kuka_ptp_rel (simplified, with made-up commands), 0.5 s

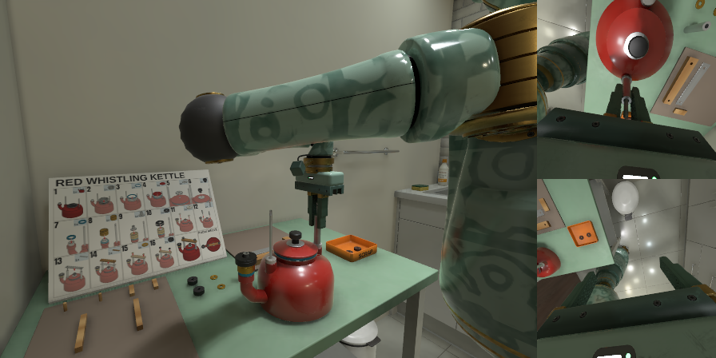R joints 163 51 -138 111 -87 108 -172, 381 -297 411, 3 1 -100, -1 -100 -1, 110. L joints 83 47 -84 126 -135 113 134, 363 172 168, -1 0 -100, 100 4 -1, 15. Torso joints 391. Base. Camera -42 570 345, 83 -54 -13, -54 -84 0

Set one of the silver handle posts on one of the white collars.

L: PTP_REL {A1 -0.04, A2 -0.02, A3 0.06, A4 0.16, A5 -0.01, A6 0.00, A7 0.14}
L: GRIP(26.4)
